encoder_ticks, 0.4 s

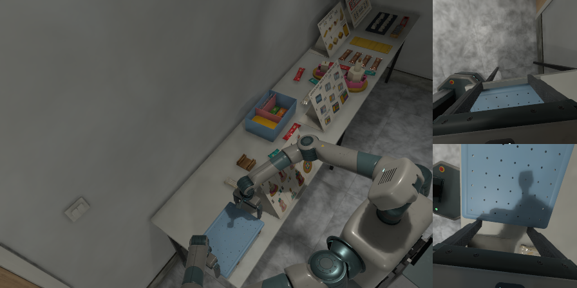R joints 74 -2 -101 74 -104 77 -24, 581 111 87, 1 -3 -100, 98 22 0, 128. L joints 74 68 -103 105 -106 66 144, 502 460 87, -1 3 -100, 98 22 0, 128. Torso joints 809. Base. Camera 0 615 1560, 55 -35 -76, -63 -77 -10
2888,2031,899,2888,863,2923,1777,128,2885,2817,871,3238,845,2794,3689,128,809,0,0,2048

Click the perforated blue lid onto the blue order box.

2960,1984,964,2787,942,2975,1717,128,2974,2802,935,3164,952,2897,3566,128,809,0,0,2048
